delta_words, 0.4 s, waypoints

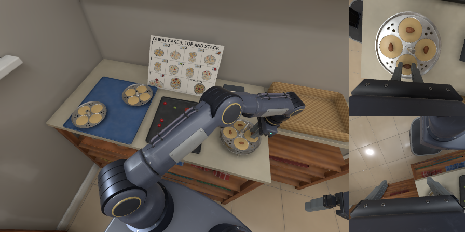R 402 474 26, 0 100 0, -89 0 45, 110. L 367 654 374, -17 98 4, 19 0 98, 23. Base. Head 27 54. Camera 740, 0 81 59, 100 0 0

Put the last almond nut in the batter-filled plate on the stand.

R right 0 tipaway 0 L right 1 down 8 close 5
